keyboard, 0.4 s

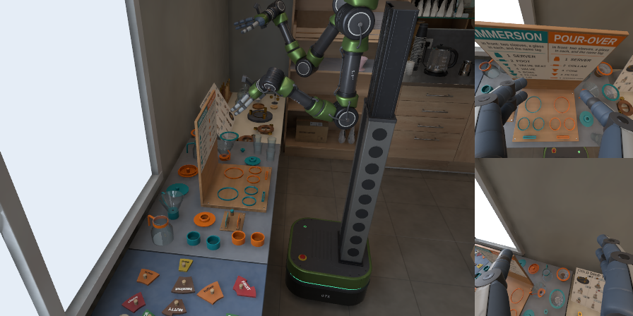R 14 405 1945, -92 33 -21, -22 0 97, 126, tips 0 -75 146, 12 74 147, -12 74 147. L -2 643 1496, -70 70 15, 21 0 98, 82, tips 0 50 146, 12 -49 147, -12 -49 147. Base. Camera 1075, 0 52 85, 100 1 0

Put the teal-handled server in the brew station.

R> a11 f3 s4 L> a9 f4 s3 B 28 9 2.7
